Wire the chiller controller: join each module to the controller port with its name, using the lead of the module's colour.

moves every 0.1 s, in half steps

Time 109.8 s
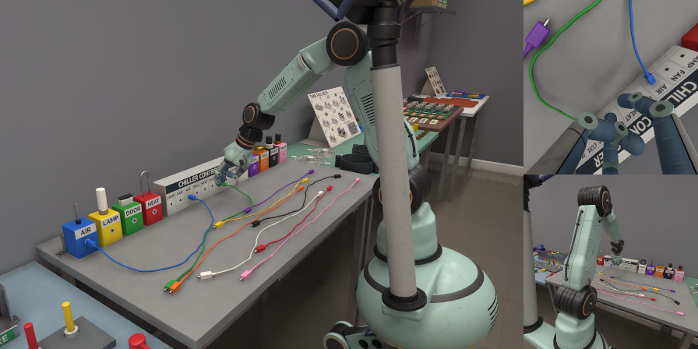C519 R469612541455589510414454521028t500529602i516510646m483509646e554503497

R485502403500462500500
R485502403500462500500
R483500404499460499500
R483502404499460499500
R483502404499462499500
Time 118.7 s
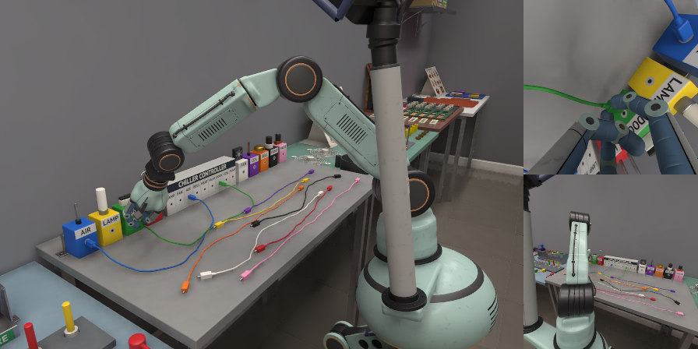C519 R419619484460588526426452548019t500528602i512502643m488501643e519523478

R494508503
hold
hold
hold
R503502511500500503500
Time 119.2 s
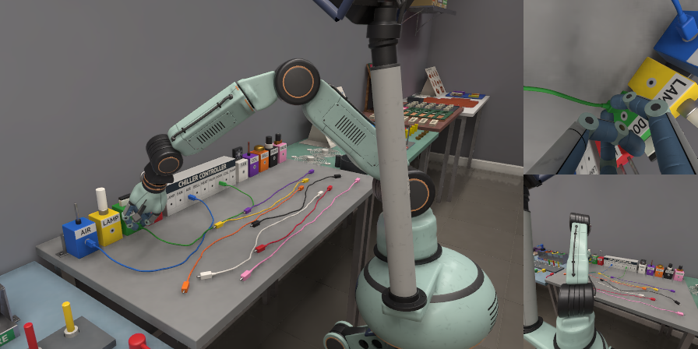C519 R418621485460588527427452549019t500529601i512502643m488501643e518524478

R506504522502500504500
R508504527502500504500
R502504524502498504500
R498502517
R493500510
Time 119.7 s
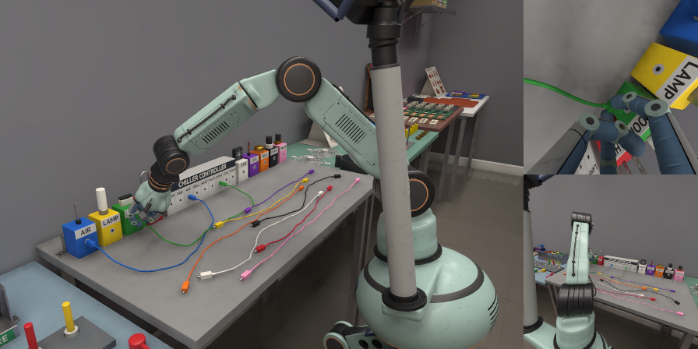C519 R418622491457586527428449547019t500528602i512502643m488501643e520523480

R492500506
R492500506
R492500506
R492500506
R492502506
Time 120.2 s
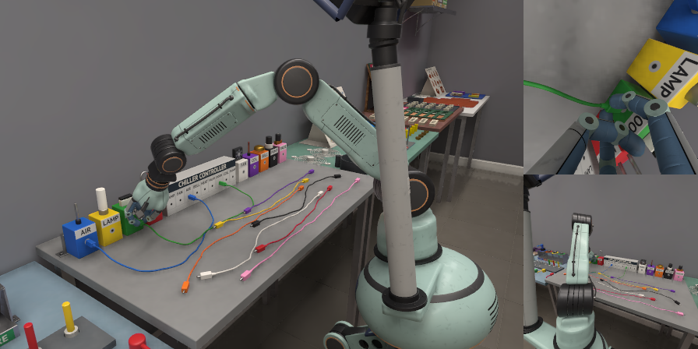C519 R416622492457586527428449547019t500529601i512500642m488499642e519524481

R492502506
hold
R497500503
R500500500
hold
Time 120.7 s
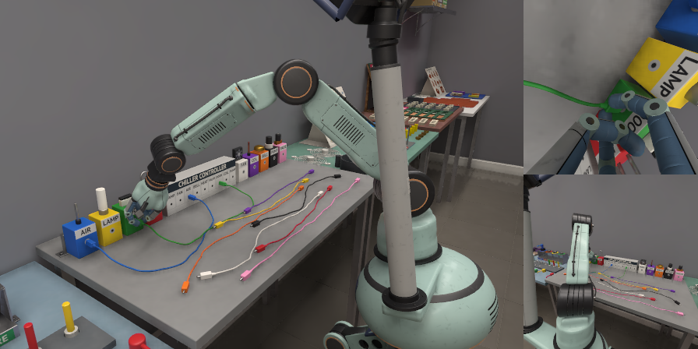C519 R416622493457586527428449547019t500528602i512499642m488498642e518525481

R500502500
hold
hold
R500500500i501503499m498504500
Ri508505499m492505499
Rt500500501i508505499m492505499
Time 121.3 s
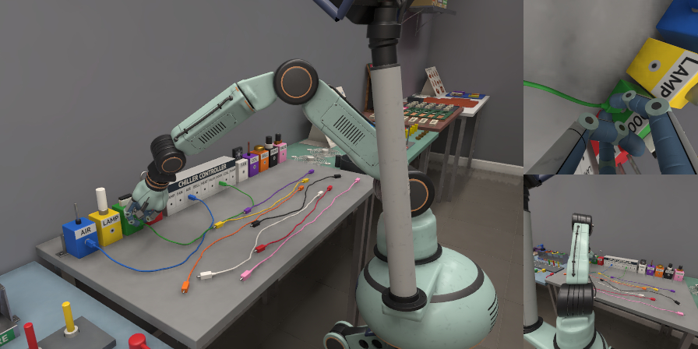C519 R416622493457586528428449547021t500529601i514500641m486500641e518525481

Ri508504498m492504498
Ri506506502m494506503
Ri500505504m499505504
Rt500500499i495503504m505504504
Rt500499498i494501503m505502503
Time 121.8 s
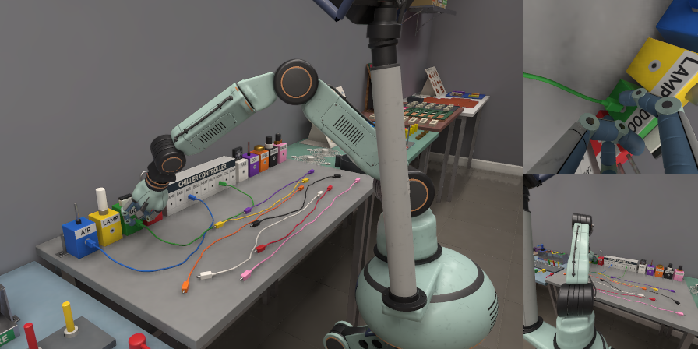C519 R416622493457586528428449547032t500528602i520508644m480508644e518525481

Ri497501502m503501502
Ri499501502m501501502
hold
Rt500501501
R501500499
R507502493500502497500t500501502
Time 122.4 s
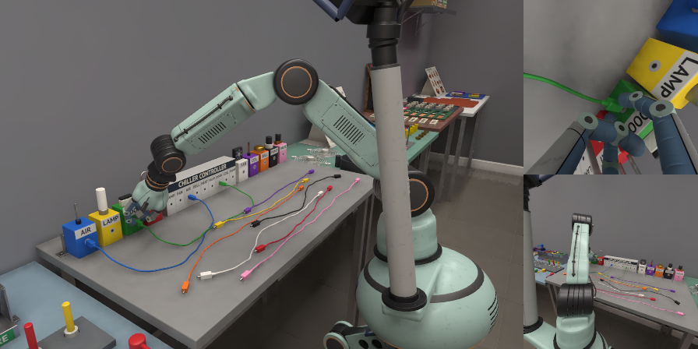C519 R416622492457586528428449548029t500528601i517509646m483509647e518525481

R517504485498504496500t500500501
R521506481497502494500
R518506484497502494500
R511504491
hold
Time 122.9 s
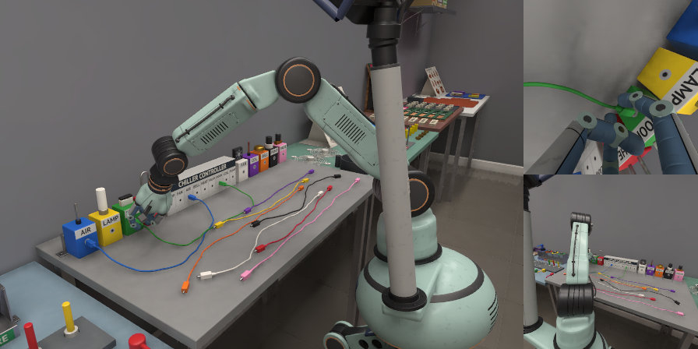C519 R420623489461588527427453550029t500528602i517509646m483509647e519524480

hold
hold
Ri492496500m508496500
hold
hold
hold
